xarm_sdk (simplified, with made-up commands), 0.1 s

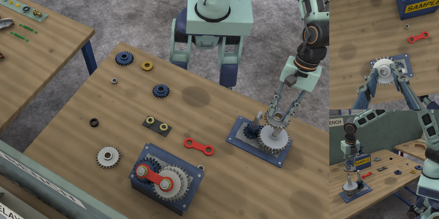R 552 200 241, 28 -12 -95, -41 -91 0, 34. Base. Camera 1111 -132 1131, -52 -3 -85, -6 100 0
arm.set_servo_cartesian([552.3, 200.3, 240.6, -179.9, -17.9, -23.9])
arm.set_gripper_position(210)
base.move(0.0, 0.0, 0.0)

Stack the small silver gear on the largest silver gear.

arm.set_servo_cartesian([551.4, 223.3, 229.6, -179.6, -18.0, -23.9])
arm.set_gripper_position(136)
base.move(0.0, 0.1, 0.0)
